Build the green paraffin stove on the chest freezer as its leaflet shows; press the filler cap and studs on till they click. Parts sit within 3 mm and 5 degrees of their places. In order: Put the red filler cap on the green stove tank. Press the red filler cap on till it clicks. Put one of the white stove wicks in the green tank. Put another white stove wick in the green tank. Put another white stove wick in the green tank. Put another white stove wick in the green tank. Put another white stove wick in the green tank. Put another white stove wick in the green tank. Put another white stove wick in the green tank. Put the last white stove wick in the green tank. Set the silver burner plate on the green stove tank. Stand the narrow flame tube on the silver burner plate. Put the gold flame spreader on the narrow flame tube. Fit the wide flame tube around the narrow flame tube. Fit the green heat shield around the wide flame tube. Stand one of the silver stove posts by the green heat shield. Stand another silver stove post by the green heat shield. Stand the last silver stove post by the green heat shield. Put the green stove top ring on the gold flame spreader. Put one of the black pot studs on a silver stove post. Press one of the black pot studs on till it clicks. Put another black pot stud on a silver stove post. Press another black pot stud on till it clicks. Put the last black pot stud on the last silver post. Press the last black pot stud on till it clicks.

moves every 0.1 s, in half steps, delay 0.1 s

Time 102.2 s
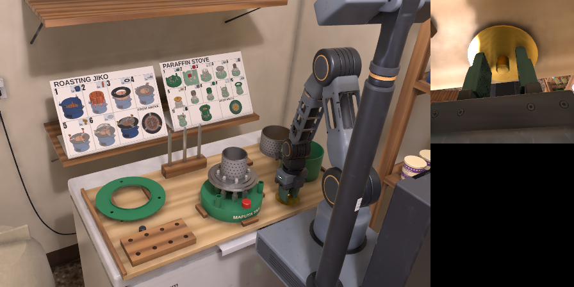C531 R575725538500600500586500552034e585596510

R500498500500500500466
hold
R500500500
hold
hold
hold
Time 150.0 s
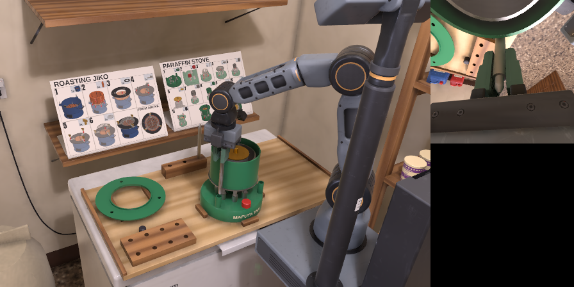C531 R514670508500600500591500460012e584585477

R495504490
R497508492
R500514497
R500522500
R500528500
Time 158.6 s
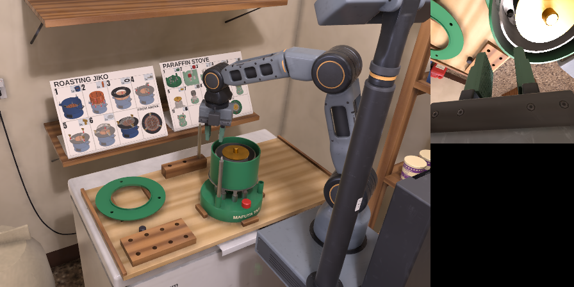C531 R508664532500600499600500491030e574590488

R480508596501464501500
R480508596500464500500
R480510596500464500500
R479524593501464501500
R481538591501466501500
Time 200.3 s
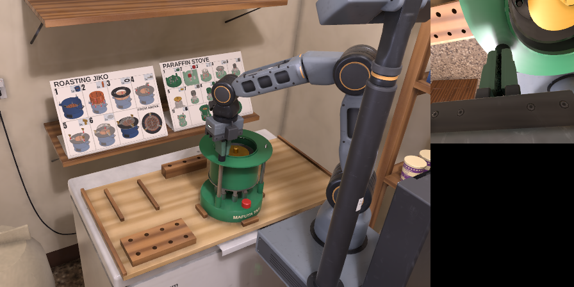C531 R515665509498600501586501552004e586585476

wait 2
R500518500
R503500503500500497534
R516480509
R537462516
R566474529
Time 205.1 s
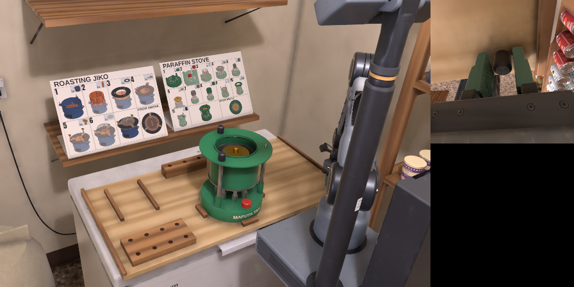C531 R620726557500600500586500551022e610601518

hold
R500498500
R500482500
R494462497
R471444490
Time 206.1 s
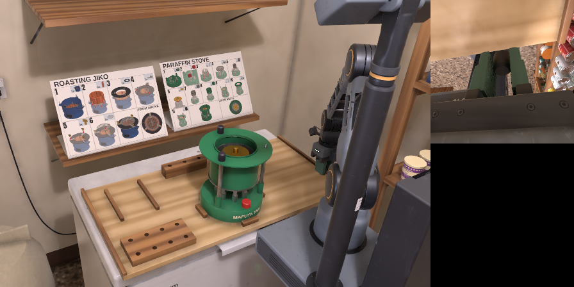C531 R603704550501600500586499551021e601589499

R423424472
R421424470
R421426470
R421426470
R421426470
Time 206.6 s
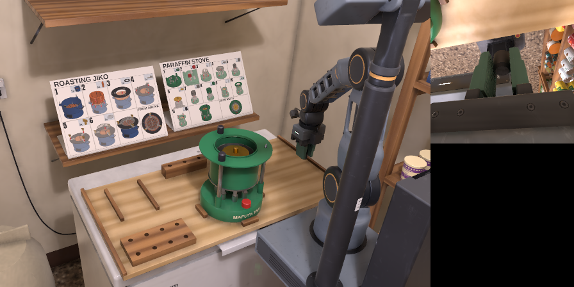C531 R580681542501600500586499551021e597584474

R420426472
R417428472
R415434471
R412442468
R417454469500500500500
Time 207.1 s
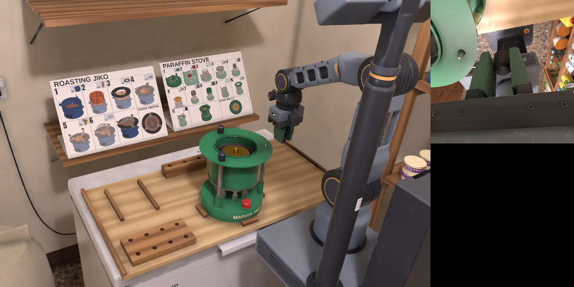C531 R558663533501600500586499551021e601584467

R443484480
R470514491
R490518499
hold
R500500500
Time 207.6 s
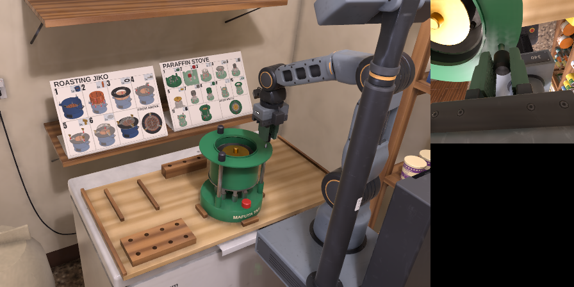C531 R550663530501600500586499551021e600584469

hold
R500502500
R499506499
R499512499500498503500
R499516499
R500518500
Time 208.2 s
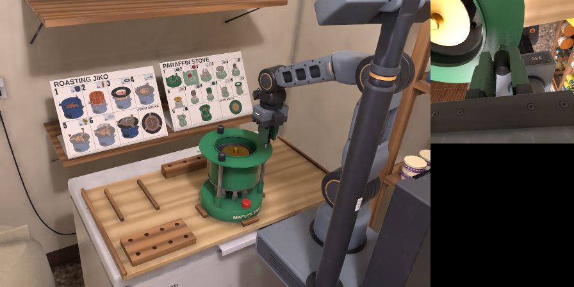C531 R549664530500600500586500551021e599584469

R500520500
R500520500
R500512500
hold
hold
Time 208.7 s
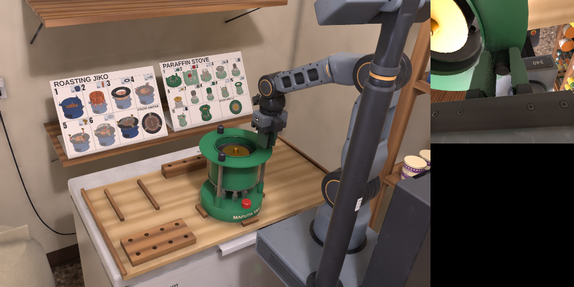C531 R549669530500600500586500552021e598584470

R500502500
R500500500500500500510
R500500500500500500506
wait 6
R500498500
R500488500
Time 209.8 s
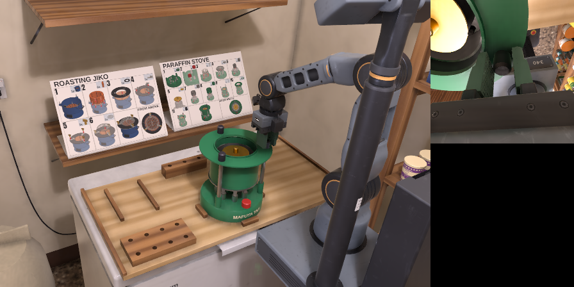C531 R549669530500600500586500552027e598584470

R500478500
R500476500
R500480500
R500486500
R500490500
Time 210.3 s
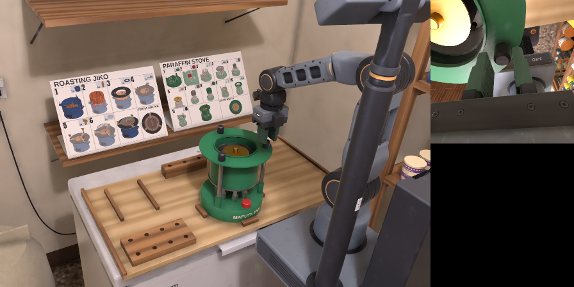C531 R549664530500600500586500552027e600584468

R500494500
hold
hold
R500500500500500500480
hold
hold
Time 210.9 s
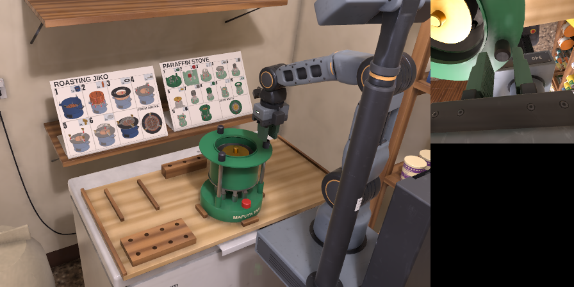C531 R549663530500600500586500552022e600584468

hold
hold
hold
hold
R500508500
R500516500
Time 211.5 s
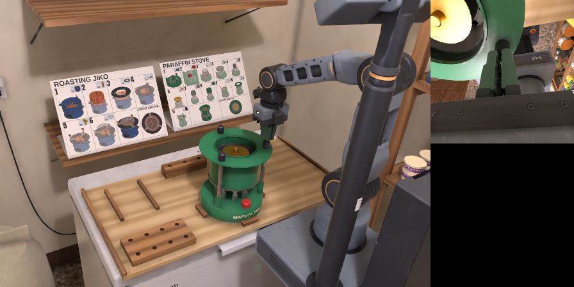C531 R549663530500600500586500552004e600584468

R500520500
R501522501
R503526500
R500532500
R501534499
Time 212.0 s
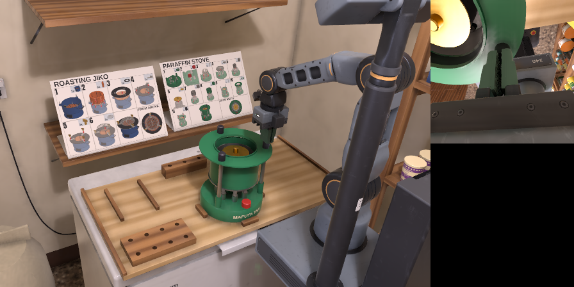C531 R549665530499600501586500552004e599584469

R501534499
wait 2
R501522499
R501508499497500497540
R500482497499500499540
R504456493500500500540
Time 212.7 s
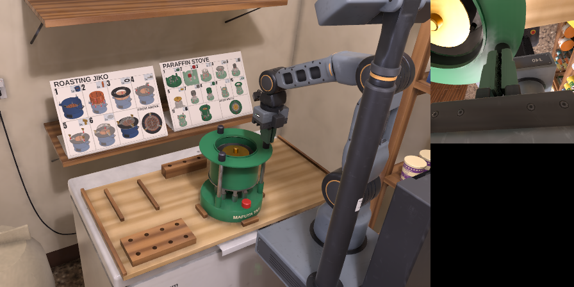C531 R550665530500600500586500552004e600584469

R519442471500500500540
R531444449500500500540
R533452441500500500540
R531460446500500500540
R524472459499500499540
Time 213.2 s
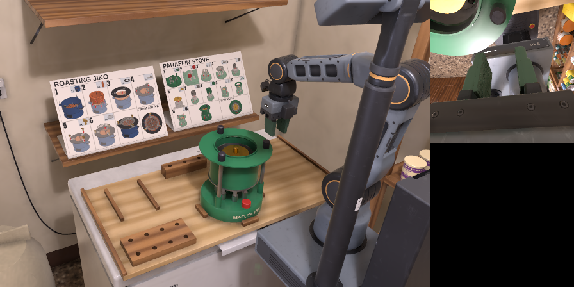C531 R556651519500600501586500551043e612587455

R516480474499500499540
R508490488499500501538
hold
hold
hold
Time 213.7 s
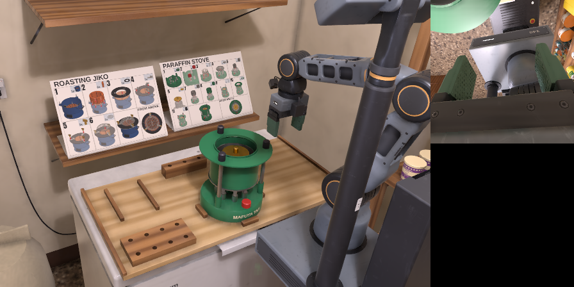C531 R559647514499600500586501551088e615588452

hold
hold
hold
hold
hold
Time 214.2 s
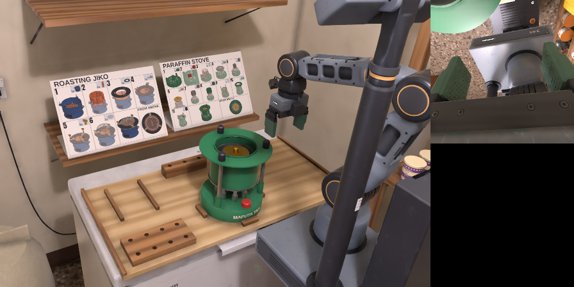C531 R559647514499600500586501551094e615588452

hold
hold
hold
hold
hold
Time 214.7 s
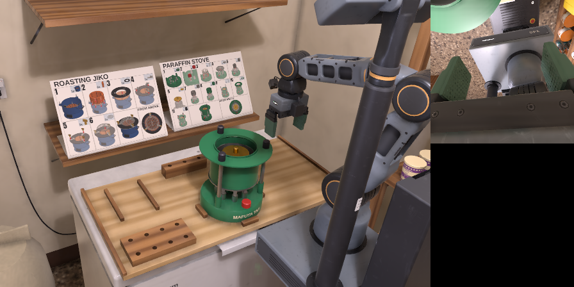C531 R559647514499600500586501551094e615588452

done
